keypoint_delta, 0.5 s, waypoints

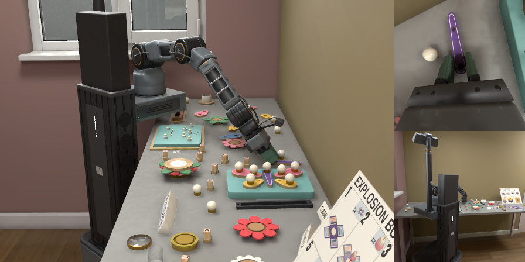R 247 591 1533, 59 80 -13, -22 0 -98, 26. Base. Camera 612, -1 30 95, 100 2 0

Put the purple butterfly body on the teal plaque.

R480428530508490473492498489 B500500500
